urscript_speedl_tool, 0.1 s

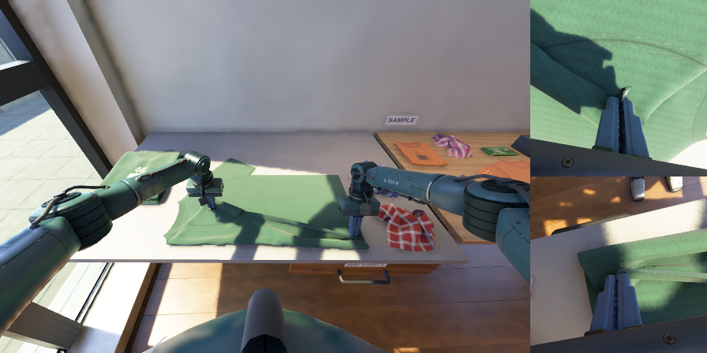R 294 582 385, 0 94 -35, -100 0 0, 2. L -198 569 493, 0 99 11, -100 0 -1, 3. Base. Head 0 41. Camera 1421, 0 66 75, 100 0 0

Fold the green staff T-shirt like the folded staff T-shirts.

speedl(in_tool([0.000, 0.000, 0.000, 0.00, 0.00, 0.00]), a=5) # right
rq_move(255) # right
speedl(in_tool([-0.002, -0.003, 0.005, 0.00, 0.00, 0.00]), a=5) # left
rq_move(255) # left
set_base([0.000, 0.000, 0.00])
set_head([0.00, 0.00])
